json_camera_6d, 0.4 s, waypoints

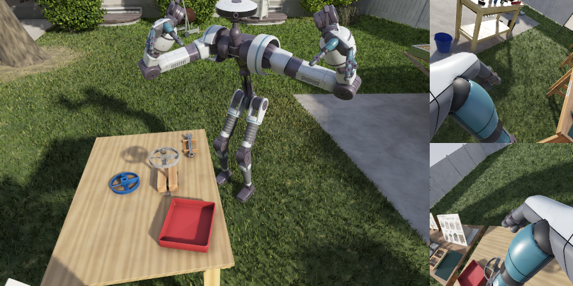R -231 -461 1210, 36 88 -32, -92 28 -26, 119, tips 21 -14 152, 30 130 154, 6 130 155. L 461 -298 1023, -49 87 -8, -84 -44 33, 119, tips 21 14 152, 30 -130 154, 6 -130 154. Base. Camera 1786, 1 -81 -59
{"right": {"position": [-0.231, -0.461, 1.210], "rotation": [0.135, -0.389, -0.911, -0.924, 0.283, -0.258], "gripper": 0.119, "thumb": [0.021, -0.014, 0.152], "index": [0.030, 0.130, 0.154], "middle": [0.006, 0.130, 0.155]}, "left": {"position": [0.461, -0.298, 1.023], "rotation": [-0.252, -0.224, -0.942, -0.837, -0.438, 0.328], "gripper": 0.119, "thumb": [0.021, 0.014, 0.152], "index": [0.030, -0.130, 0.154], "middle": [0.006, -0.130, 0.154]}, "base": [0.000, 0.000, 0.000]}

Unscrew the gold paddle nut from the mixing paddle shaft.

{"right": {"position": [-0.230, -0.461, 1.209], "rotation": [0.135, -0.389, -0.911, -0.925, 0.280, -0.256], "gripper": 0.119, "thumb": [0.021, -0.014, 0.152], "index": [0.030, 0.130, 0.154], "middle": [0.006, 0.130, 0.155]}, "left": {"position": [0.461, -0.298, 1.022], "rotation": [-0.248, -0.229, -0.941, -0.838, -0.436, 0.327], "gripper": 0.119, "thumb": [0.021, 0.014, 0.152], "index": [0.030, -0.130, 0.154], "middle": [0.006, -0.130, 0.154]}, "base": [0.020, 0.069, -0.037]}
